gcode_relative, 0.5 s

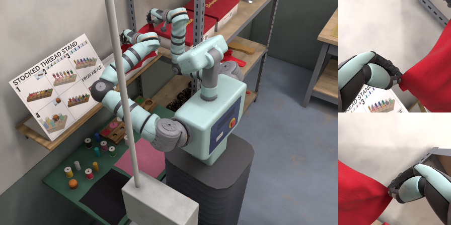R 502 -237 662, 58 -5 -81, 81 -7 58, 0, tips 13 39 102, 17 47 104, 3 45 103. L 486 -41 654, 58 -5 -81, -81 7 -58, 0, tips 12 -40 102, 19 -45 105, 4 -44 104. Base. Camera -525 885 1544, 45 -55 -71, -79 -62 -2

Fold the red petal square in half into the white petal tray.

T2 G91 G1 X0.4 Y-0.1 Z-0.4 A0.3 B-0.3 C0.0 S0.1
